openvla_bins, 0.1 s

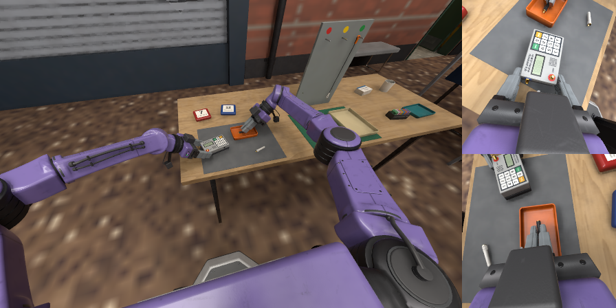R 67 -121 743, -67 62 40, -32 -74 60, 7. L -118 -22 665, 61 10 78, 56 64 -52, 71. Camera 1347, 0 -63 -78

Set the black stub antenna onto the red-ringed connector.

128 125 124 128 128 128 0 128 128 128 128 128 128 165
